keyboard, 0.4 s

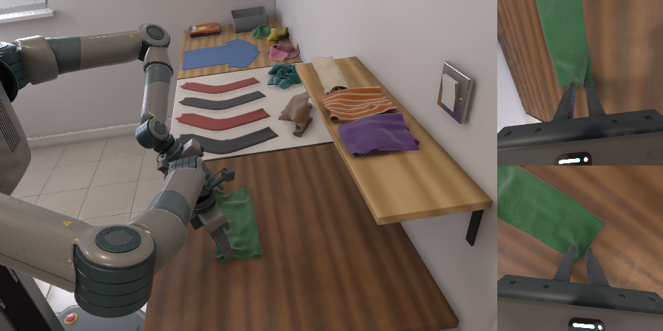R -142 739 719, 16 98 8, 48 0 -88, 26. L -180 739 974, 57 82 0, -82 57 -8, 22. Base. Camera 1528, -6 56 82, 99 11 0

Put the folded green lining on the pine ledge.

R> d2 r29 w1 e3 j2 z6 L> r16 w30 j4 z2
